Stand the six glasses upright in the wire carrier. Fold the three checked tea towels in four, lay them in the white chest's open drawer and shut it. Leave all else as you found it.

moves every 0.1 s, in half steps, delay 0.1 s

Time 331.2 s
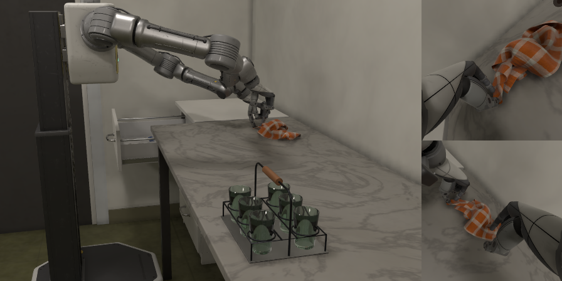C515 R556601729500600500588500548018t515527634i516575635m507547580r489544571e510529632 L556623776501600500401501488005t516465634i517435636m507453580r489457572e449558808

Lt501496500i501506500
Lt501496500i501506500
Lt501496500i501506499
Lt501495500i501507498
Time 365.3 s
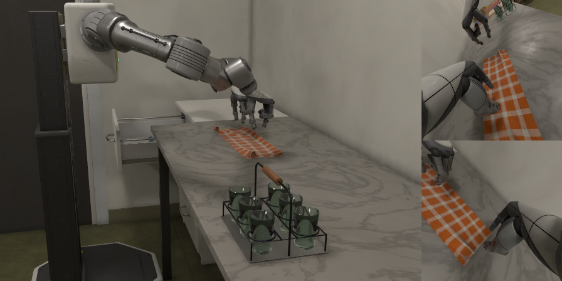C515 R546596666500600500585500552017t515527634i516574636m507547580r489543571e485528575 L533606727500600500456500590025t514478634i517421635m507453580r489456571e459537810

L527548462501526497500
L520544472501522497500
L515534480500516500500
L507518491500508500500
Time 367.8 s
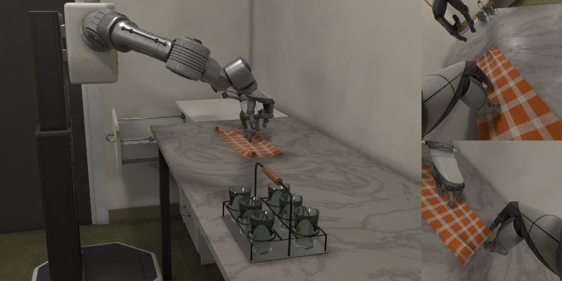C515 R546596666500600500585500552017t515527634i516574636m507547580r489543571e485528574 L540622718501600500475500597025t514478634i517421635m507453580r489456571e467545791

L498504501
L496504502
L496504502
L496504502
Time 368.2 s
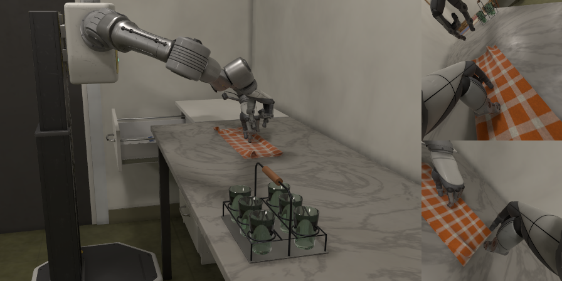C515 R546596666500600500585500552017t515527634i516574636m507547580r489543571e485528574 L540623718501600500475500597025t514478634i517421635m507453580r489456571e467546790

Li499501500
hold
L496506502t500496500i500503500
Lt501492499i501507499m500500498r500500498
L496504502t501488498i501510498m500500496r500500497
Lt501492499i501508499r500500497
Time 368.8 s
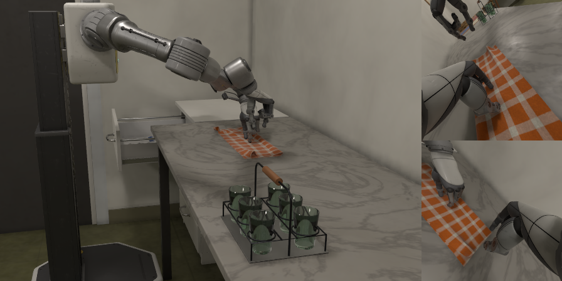C515 R546596666500600500585500552017t515527634i516574636m507547580r489543571e485528575 L540623718501600500475500597021t514475634i516423635m507453580r489456571e467546790

Lt500492499i501507499m500500497r500500497
Lt500494499i501506499m500500497r500500497
L496504502t500494499i501506499m500500497r500500497
Lt500495499i500505499m500500497r500499497
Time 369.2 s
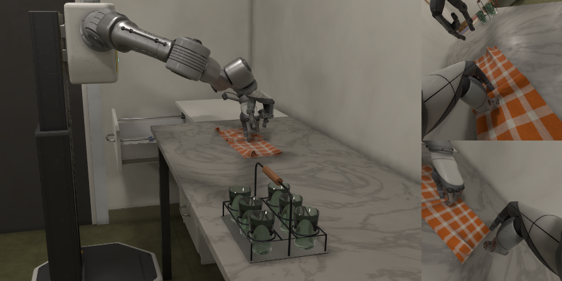C515 R546596666500600500585500552017t515527634i516574636m507547580r489543571e485528575 L540623718501600500475500597007t516465632i518432634m507453575r489456567e467546790

Lt500496500i500504500m500500497r500499497
Lt500496500i500504500m500500497r500499497
Lt499496500m500500497r500499497
Lt500495499i500505499m500499497
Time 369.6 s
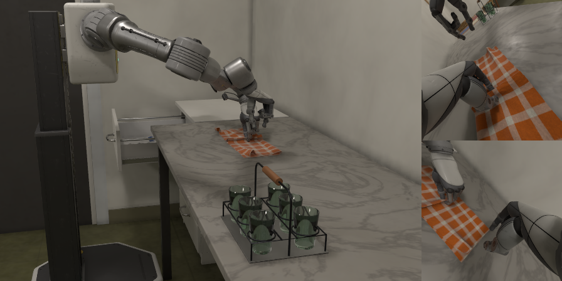C515 R546596666500600500585500552017t515527634i516574636m507547580r489543571e485528575 L540623718501600500475500597000t517461632i518437633m507453571r489455563e467546790

Lt500495499r500499498
Lt500495499i501505499
Lt500495499
Lt499497499i500502499m500500501r500500501
Lt498508501i499491501m500502503r500501505
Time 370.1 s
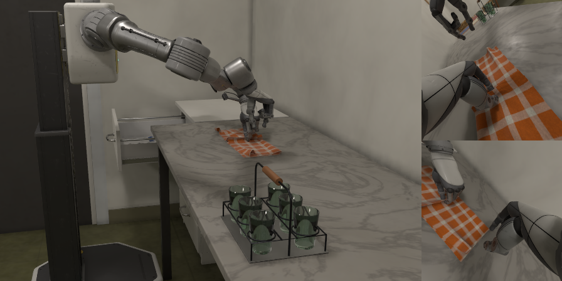C515 R546596666500600500585500552017t515527634i516574636m507547580r489543571e485528575 L540623718501600500475500597000t517460633i518439634m507452568r489454560e467546790

Lt496520501i498480502m500501507r500501507
Lt496524501i499477502m499501510r500500508
Lt496523501i499478502r500501506
Lt497516500i499483500m500500505r500502504
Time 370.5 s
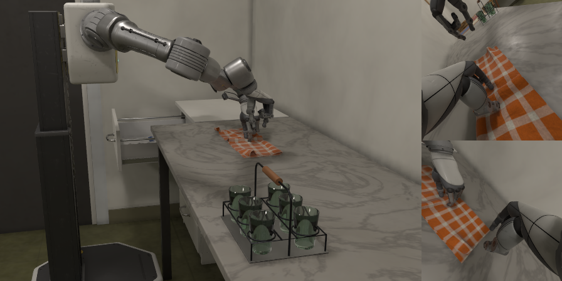C515 R546596666500600500585500552017t515527634i516574636m507547580r489543571e485528575 L540623718501600500475500597024t514478634i517422635m507454577r489455568e467546790

Lt498512500i499486500
Li499487500r500501501
hold
hold
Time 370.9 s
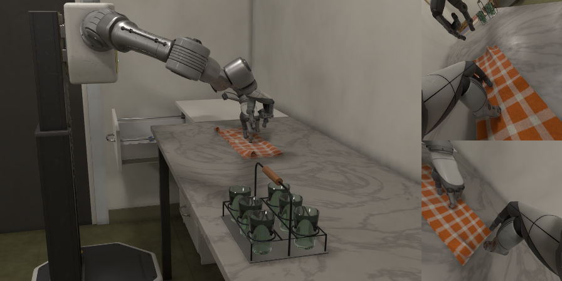C515 R546596666500600500585500552017t515527634i516574636m507547580r489543571e485528575 L540623718501600500475501597035t513485634i516414635m507453580r489457571e467546790

Li500491500
Lt500498500i501502500
L497502503t500492500i501509500m500500498r500499498
Lt501487499i501515499m500500496r500500497
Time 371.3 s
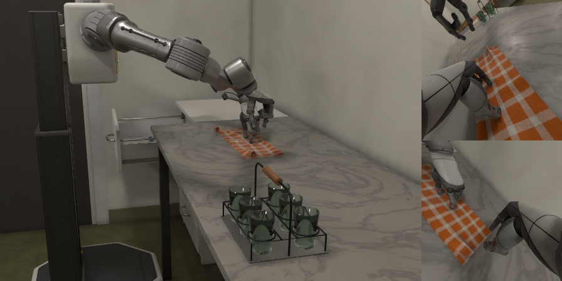C515 R546596666500600500585500552017t515527634i516574636m507547580r489543571e485528575 L540623718501600500475501597037t513486634i516411635m507453580r489457571e467546790

Lt501488499r500500497
Lt500491499i500509499m500500497r500500497
Lt500496500m500500497r500500497
Lt499499500i500501500m500500497r500500497
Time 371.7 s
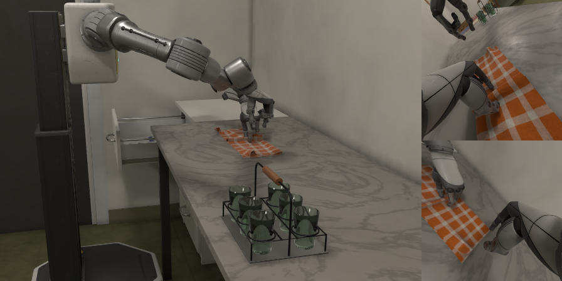C515 R546596666500600500585500552017t515527634i516574636m507547580r489543571e485528575 L540623718501600500475500597018t515473633i517425634m507453575r489456567e467546790

Lt499500501i500500501m500500497r500499497
Lm500499498
Lt500496500i501505500m500499501r500499501
Lt501488497i502512497m500499500r500500501
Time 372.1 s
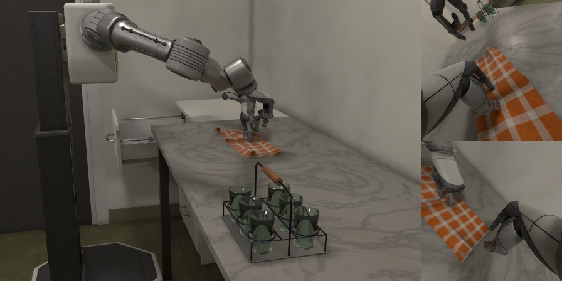C515 R546596666500600500585500552017t515527634i516574636m507547580r489543571e485528575 L540623718501600500475500597017t515473634i517425635m507453572r489455564e467546790

L496504502t501482495i502518495m500500499r500499499
Lt501484496i501515496m500500497r500499497
Lt500490498i501509498m500500497
Lt500493499i501506499m500499497r500499498
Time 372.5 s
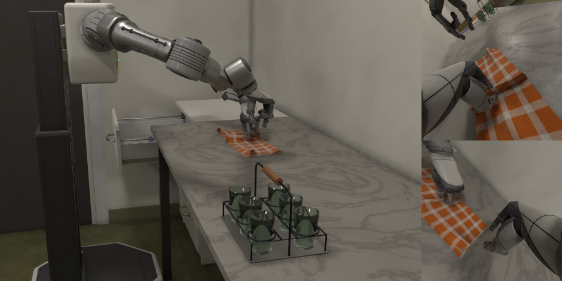C515 R546596666500600500585500552017t515527634i516574636m507547580r489543571e485528575 L540624718500600500475500597000t517458630i518440631m507452570r489454563e467547790

L496500502t500492498i501508498r500499498
Lt500491497
Lt500490497i501509497
L496502502t500489497i501510497
Lt500489497
Lt500488496i502511496
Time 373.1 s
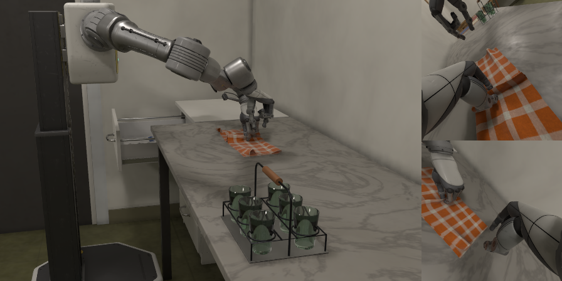C515 R546596666500600500585500552017t515527634i516574636m507547580r489543571e485528574 L540624718501600500475500597000t517458632i518441633m507452568r489453560e467547790

Lt501487496i502512496
Lt501487496
Lt501487496
Lt501486495i502513495
Lt501486495
Lt501486495
Lt501486495
Lt501486495
L496502502501500502500t501487495i502512495
L496500502t501487496i502512496
L498498501t501488496
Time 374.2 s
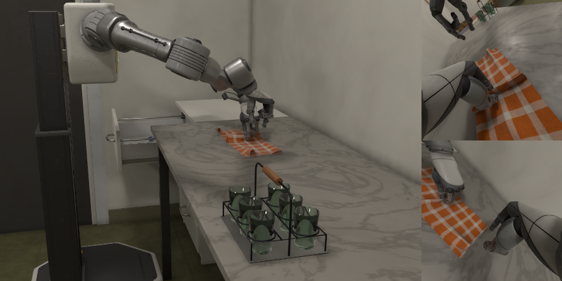C515 R546596666500600500585500552017t515527634i516574636m507547580r489543571e485528575 L540623718500600500475500597000t517458633i518441633m507452568r489453560e467546790

L498496501t501488496
L496494502t501487495
L496488502t501487495
L498482501t501487495
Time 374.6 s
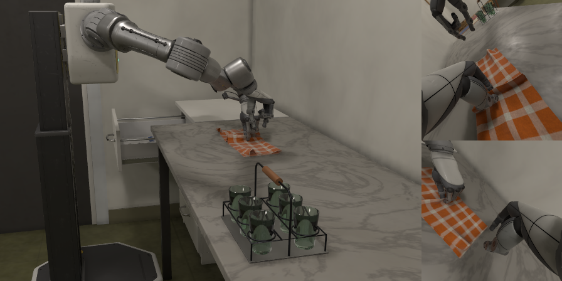C515 R546596666500600500585500552017t515527634i516574636m507547580r489543571e485528574 L540623718500600500475500597000t517458633i518441634m507452568r489453560e468546790

L498476501t501487495
L496472502t501487495
L496468502t501487495
L498468501t501487495
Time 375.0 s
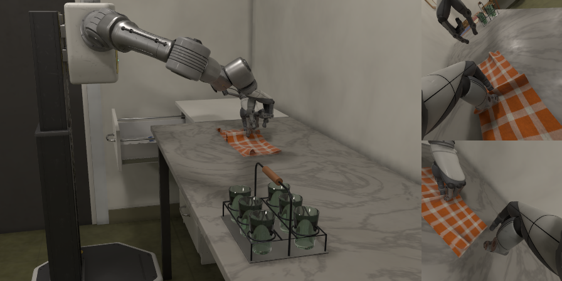C515 R546596666500600500585500552017t515527634i516574636m507547580r489543571e485528574 L540618718500600500475500597000t517458633i518441634m507452568r489453560e468544792

L498474501t501487495
L496482502t501487495
L496488502t501487495
Lt501487495
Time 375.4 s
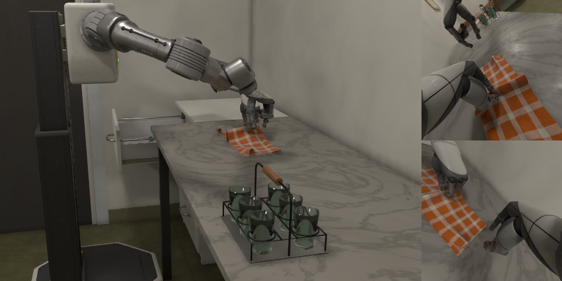C515 R546596666500600500585500552017t515527634i516574636m507547580r489543571e485528574 L540613718500600500475500597000t517458633i518441634m507452568r489453560e468541793

Lt501487495
Lt501487495
Lt501487495
L496490502t501487495
L496476502t501487495
L496462502t501487495
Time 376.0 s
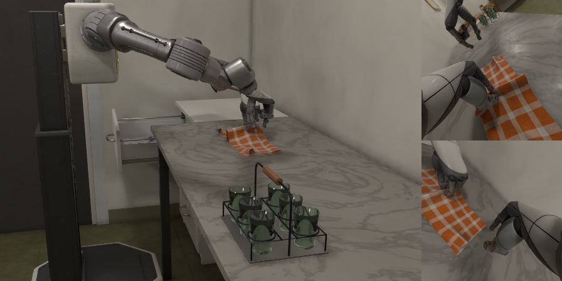C515 R546596666500600500585500552017t515527634i516574636m507547580r489543571e485528574 L540612718500600500475500597000t517458633i518441634m507452568r489453560e468541794

L496452502t501487495
L496448502t501487495e508470508
L496446502t501487495e508468508
L496444502t501487495e507470506
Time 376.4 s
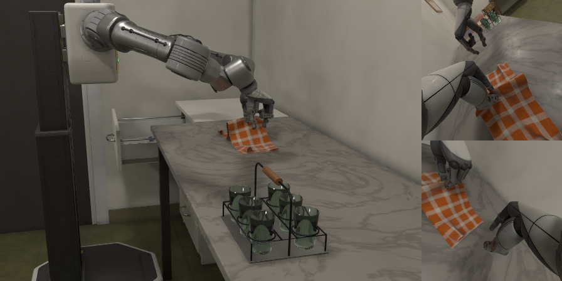C515 R546596666500600500585500552017t515527634i516574636m507547580r489543571e485528574 L540602718500600500475500597000t517458633i518441634m507452568r489453560e469536796

L496444502t501487495e506472504
L496444502t501487495
L494446502t501487495
L496444502t501487495
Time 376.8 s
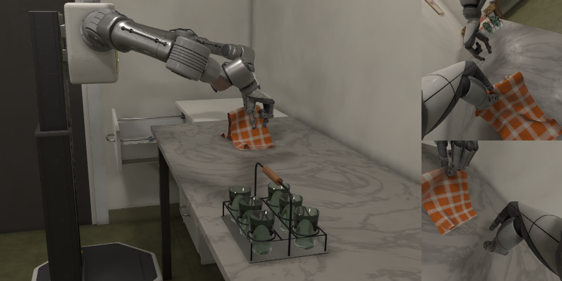C515 R546596666500600500585500552017t515527634i516574636m507547580r489543571e485528574 L540591718500600500475500597000t517458633i518441634m507452568r489453560e469529799

L496444502t501487495
L496444502t501487495
L496444502t501487495
L494446502t501487495
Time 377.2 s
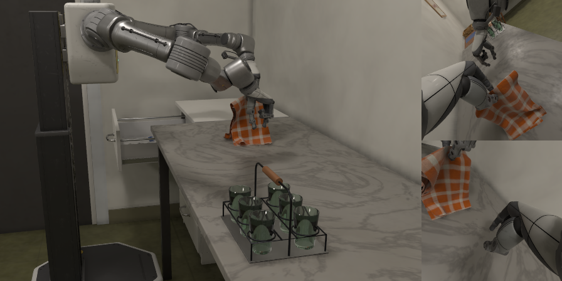C515 R546596666500600500585500552017t515527634i516574636m507547580r489543571e485528574 L539579718500600500475500597000t517458633i518441634m507452568r489453560e470523801

L496446502t501487495e504468500
L496448502t501487495e503468501
L496450502t501487495e504474498
L496458502t501487495e505482496
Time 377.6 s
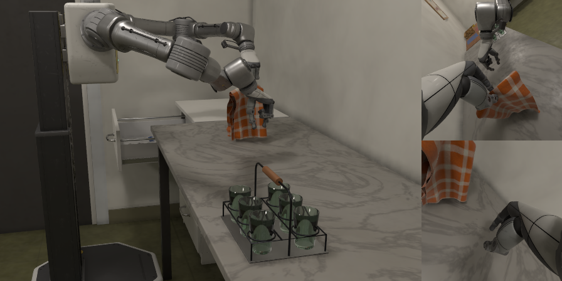C515 R546596666500600500585500552017t515527634i516574636m507547580r489543571e485528574 L539568718500600500475500597000t517458633i518441634m507452568r489453560e470517802

L496466502t501487495e503486497
L497478503t501487495e501494497
Lt501487495e501498497
L496498502t501487495
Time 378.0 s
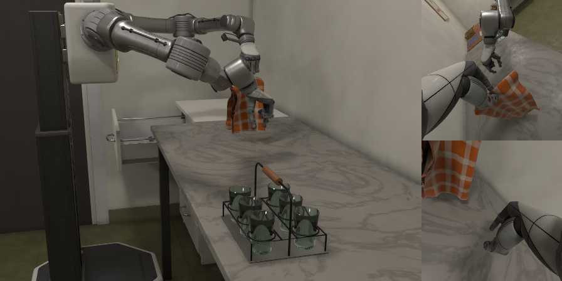C515 R546596666500600500585500552017t515527634i516574636m507547580r489543571e485528574 L539562719500600500475500597000t517458633i518441634m507452568r489453560e470513802

Lt501487495
Lt501487495
Lt501487495
Lt501487495
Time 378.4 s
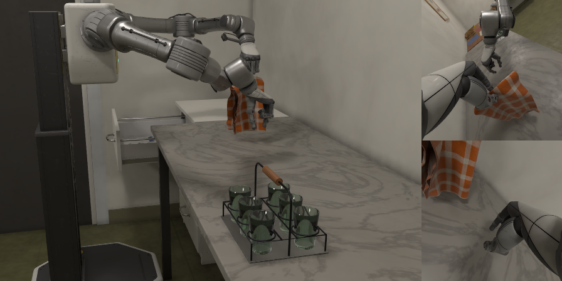C515 R546596666500600500585500552017t515527634i516574636m507547580r489543571e485528574 L539562718500600500475500597000t517458633i518441634m507452568r489453560e470513802

Lt501487495
Lt501487495
L496498502t501487495
Lt501487495
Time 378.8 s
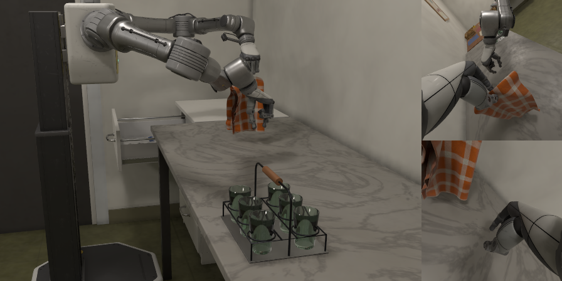C515 R546596666500600500585500552017t515527634i516574636m507547580r489543571e485528574 L539562718500600500475500597000t517458633i518441634m507452568r489453560e470513802

Lt501487495
L496498502t501487495
Lt501487495
Lt501487495
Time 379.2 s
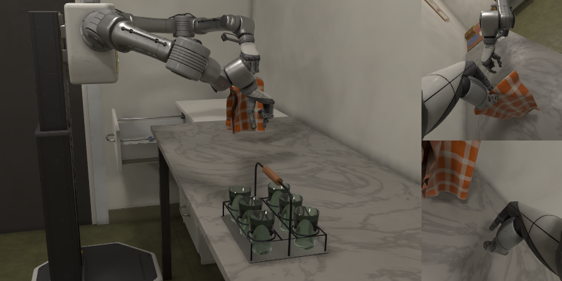C515 R546596666500600500585500552017t515527634i516574636m507547580r489543571e485528574 L539562718500600500475500597000t517458633i518441634m507452568r489453560e470513802

Lt501487495
Lt501487495
Lt501487495
Lt501487495
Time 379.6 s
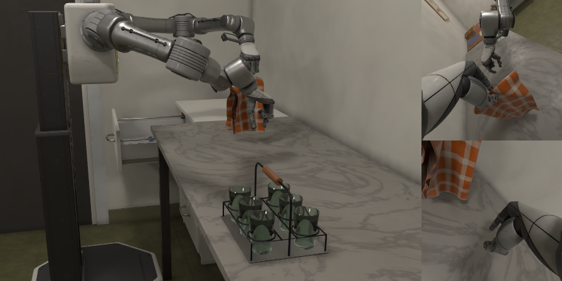C515 R546596666500600500585500552017t515527634i516574636m507547580r489543571e485528574 L539563718500600500475500597000t517458633i518441634m507452568r489453560e470513802

Lt501487495
Lt501487495
Lt501487495
Lt501487495
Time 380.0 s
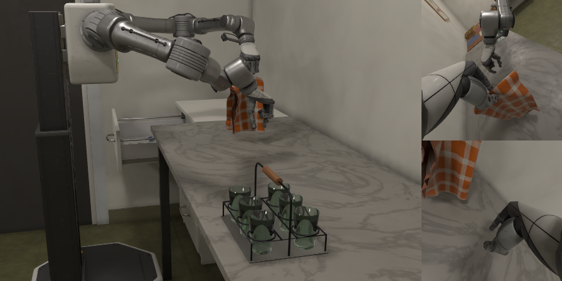C515 R546596666500600500585500552017t515527634i516574636m507547580r489543571e485528574 L539563718500600500475500597000t517458633i518441634m507452568r489453560e470513802

Lt501487495
Lt501487495 B498505500
Lt501487495 B493513500
Lt501487495 B486524500
Lt501487495 B480534501
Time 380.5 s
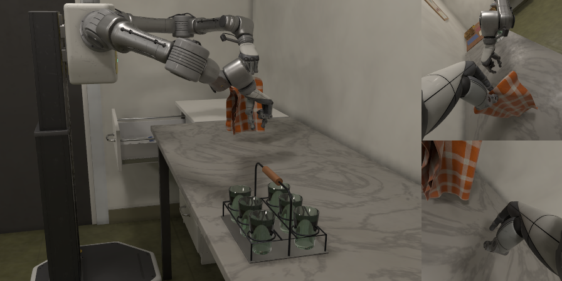C515 R544597668500600500585500552017t515527634i516574636m507547580r489543571e483528576 L537563721499600501475499597000t517458633i518441634m507452568r489453560e468513804

Lt501487495 B475543501
Lt501487495 B471549501
Lt501487495 B468554501
Lt501487495 B467556502
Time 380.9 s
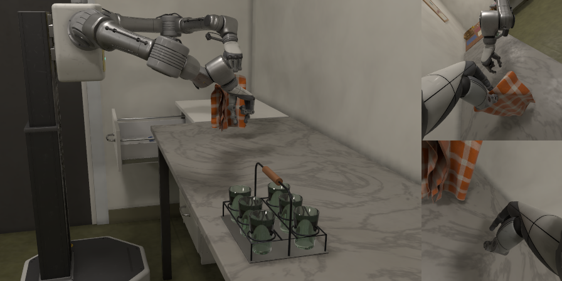C515 R530596683500600500585500552017t515527634i516574636m507547580r489543571e469528591 L523562735500600500475500597000t517458633i518441634m507452568r489453560e454513819

Lt501487495 B467557501
Lt501487495 B468554501
Lt501487495 B471550501
Lt501487495 B475543502
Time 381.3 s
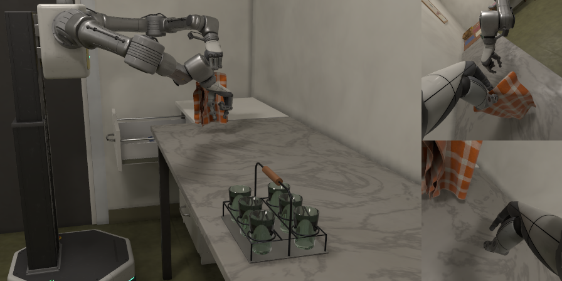C515 R509596705500600500585500553017t515527634i516574636m507547580r489543571e450528610 L501562757500600500475500597000t517458633i518441634m507452568r489453560e434513838

Lt501487495 B480535501
Lt501487495 B485526500
L500500496500502500500t501487495 B491515500
Lt501487495
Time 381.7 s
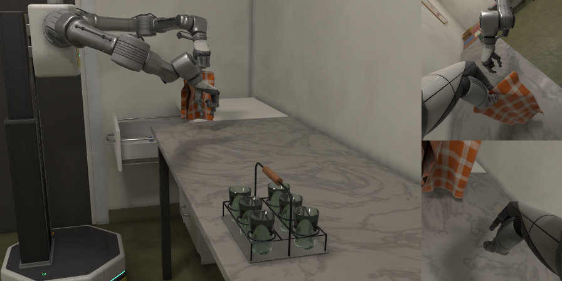C515 R498596717500600500585500553017t515527634i516574636m507547580r489543571e438528624 L490562769500600500475500597000t517458633i518441634m507452568r489453560e421513851

Lt501487495
Lt501487495
Lt501487495
Lt501487495
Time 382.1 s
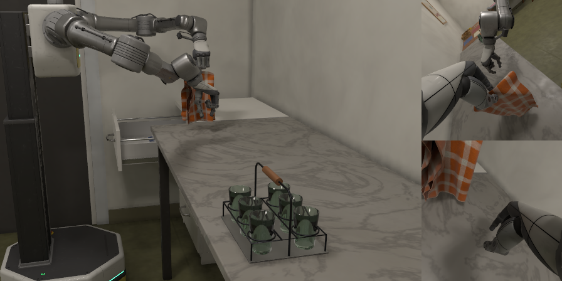C515 R498597716500600500585500553017t515527634i516574636m507547580r489543571e437528625 L490563769500600500475500597000t517458633i518441634m507452568r489453560e420513852

Lt501487495
Lt501487495
Lt501487495
Lt501487495
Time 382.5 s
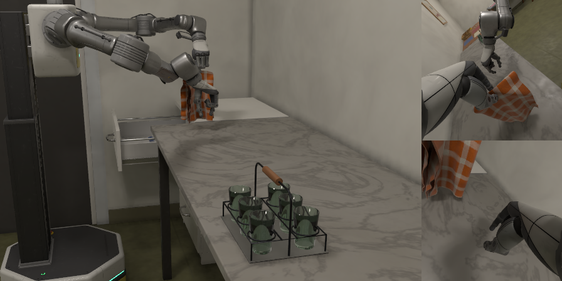C515 R497596717500600500585500553017t515527634i516574636m507547580r489543571e437528625 L489562769500600500475500597000t517458633i518441634m507452568r489453560e420513852

Lt501487495
Lt501487495
Lt501487495
Lt501487495
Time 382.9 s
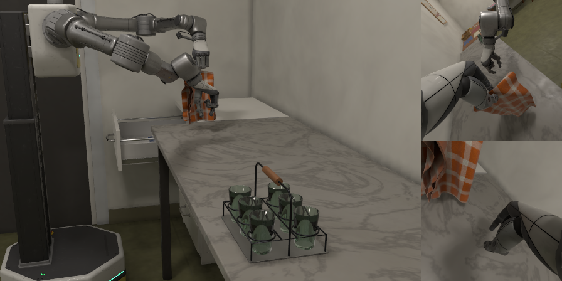C515 R497596716500600500585500553017t515527634i516574636m507547580r489543571e437528624 L490563769500600500475500597000t517458633i518441634m507452568r489453560e420513852

Lt501487495
Lt501487495
Lt501487495
Lt501487495
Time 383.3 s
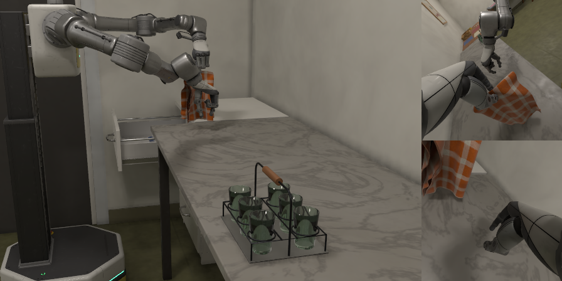C515 R497596716500600500585500553017t515527634i516574636m507547580r489543571e437528624 L490563769500600500475500597000t517458633i518441634m507452568r489453560e420513852

Lt501487495
Lt501487495
Lt501487495
Lt501487495
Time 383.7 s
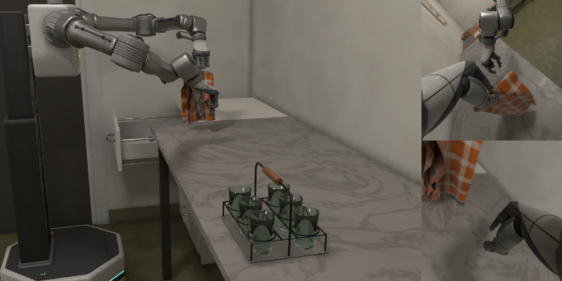C515 R497596716500600500585500553017t515527634i516574636m507547580r489543571e437528624 L490563769500600500475500597000t517458633i518441634m507452568r489453560e420513852

Lt501487495
Lt501487495
Lt501487495
Lt501487495
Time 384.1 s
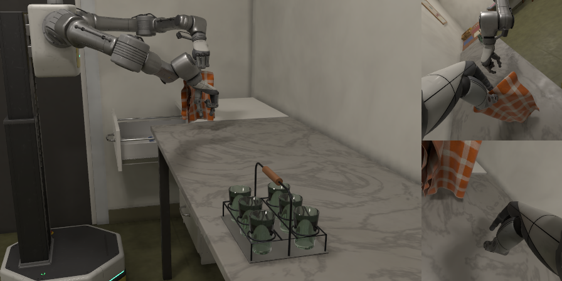C515 R497596716500600500585500553017t515527634i516574636m507547580r489543571e437528624 L490563769500600500475500597000t517458633i518441634m507452568r489453560e420513852

Lt501487495
Lt501487495
Lt501487495
Lt501487495
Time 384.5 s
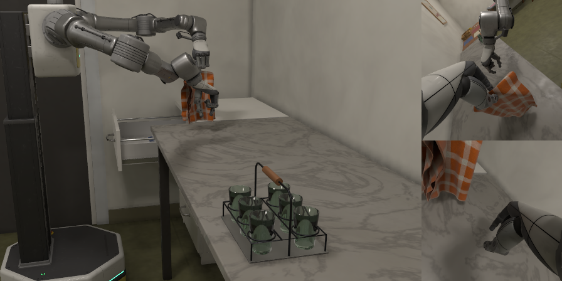C515 R497596716500600500585500553017t515527634i516574636m507547580r489543571e437528624 L490563769500600500475500597000t517458633i518441634m507452568r489453560e420513852

Lt501487495
Lt501487495
Lt501487495
Lt501487495
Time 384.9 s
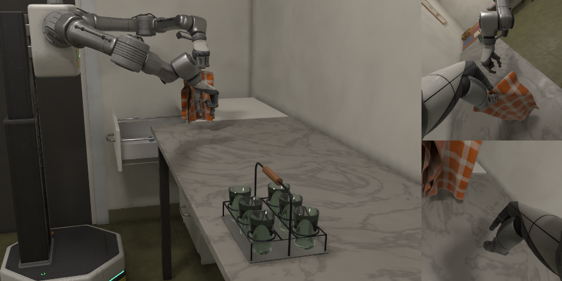C515 R497596716500600500585500553017t515527634i516574636m507547580r489543571e437528624 L490563769500600500475500597000t517458633i518441634m507452568r489453560e420513852

Lt501487495
Lt501487495
Lt501487495
Lt501487495
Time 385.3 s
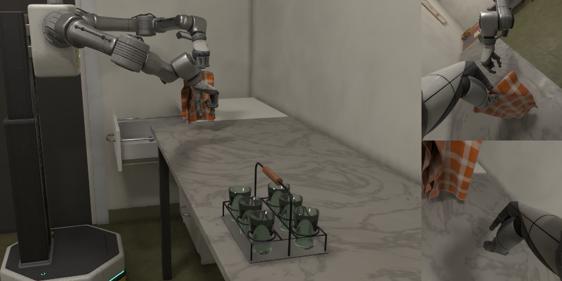C515 R497596716500600500585500553017t515527634i516574636m507547580r489543571e437528624 L490563769500600500475500597000t517458633i518441634m507452568r489453560e420513852

Lt501487495
Lt501487495
Lt501487495
Lt501487495
